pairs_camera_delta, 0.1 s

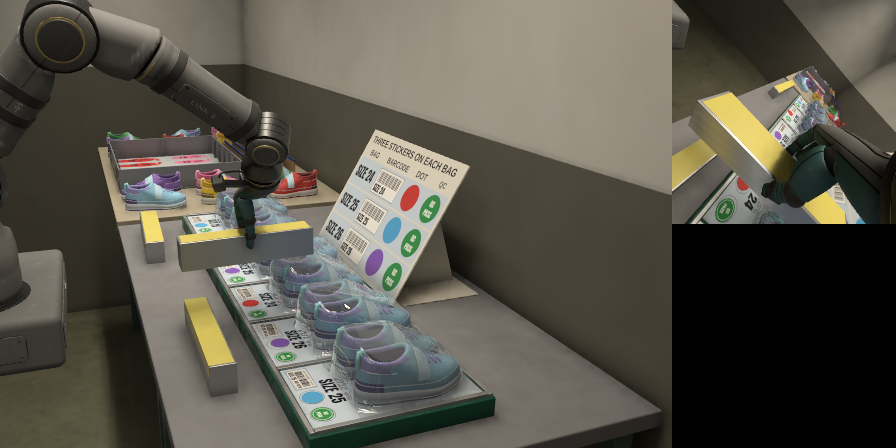R -152 23 1147, -1 95 31, -36 -29 89, 21, tips 13 17 105, 12 63 105, 5 38 53. Base. Camera 505, 1 -95 -30

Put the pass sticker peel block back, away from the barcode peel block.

position x=+30 y=+2 z=-29 rotation rx=-0.2 ry=+16.2 rz=+5.1 grip=-15 thumb thumb_x=+3 thumb_y=+34 thumb_z=-13 index index_x=+5 index_y=-34 index_z=-14 middle middle_x=+0 middle_y=+0 middle_z=+1 | base forward=+0 left=+0 turn_left=+0.0
